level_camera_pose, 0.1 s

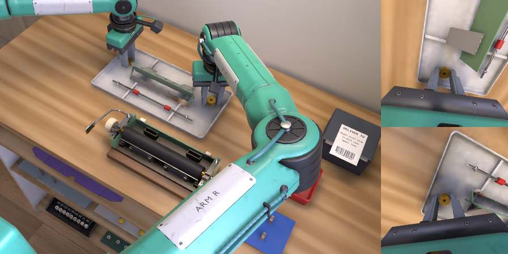R 95 789 665, 0 100 0, -100 0 -7, 28. L -138 790 802, 0 100 0, -44 0 -90, 24. Base. Camera 812, 4 81 59, 100 -5 0
R524697416500600500400500493028 L465698450500600500456500410024 B500500500

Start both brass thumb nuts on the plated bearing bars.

R524697416500600500400500493000 L465698450500600500456500410000
